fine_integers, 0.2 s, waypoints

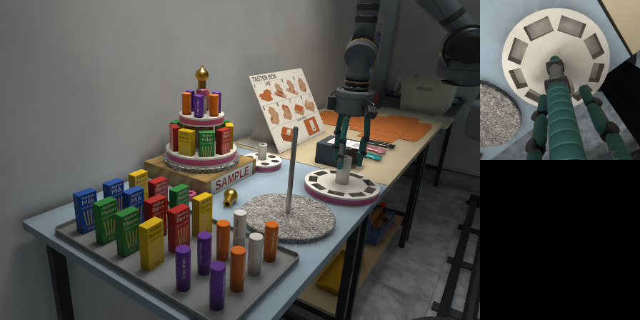R 424 128 93, 0 0 -100, 1 -100 0, 62. Base. Camera 105 1120 447, 53 -78 -34, -82 -58 4
42430,12807,9336,-31409,-115,-44,6200,0,0,0

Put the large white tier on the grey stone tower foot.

42423,12810,9410,-31410,-254,-32,2895,1,0,0
